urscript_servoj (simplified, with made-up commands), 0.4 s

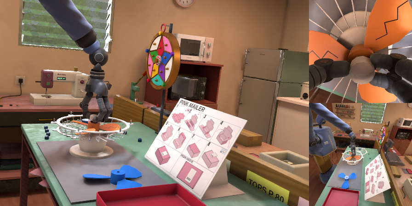R joints 149 13 -146 115 -35 39 -129, 685 -94 1007, 0 -1 -100, 65 -76 0, 24, tips 0 -25 158, 15 22 160, -15 22 160. Torso joints 532. Base. Camera 639 -1498 1333, 20 97 -16, 98 -19 10
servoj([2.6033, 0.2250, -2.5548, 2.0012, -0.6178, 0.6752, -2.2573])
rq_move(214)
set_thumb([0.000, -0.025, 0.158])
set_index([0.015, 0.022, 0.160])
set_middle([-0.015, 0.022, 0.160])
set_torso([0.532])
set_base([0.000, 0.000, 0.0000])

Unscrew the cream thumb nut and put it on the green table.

servoj([2.5619, 0.2823, -2.4739, 2.0004, -0.7318, 0.6536, -2.7871])
rq_move(238)
set_thumb([0.000, -0.022, 0.157])
set_index([0.015, 0.019, 0.159])
set_middle([-0.015, 0.019, 0.159])
set_base([0.000, 0.000, 0.0005])
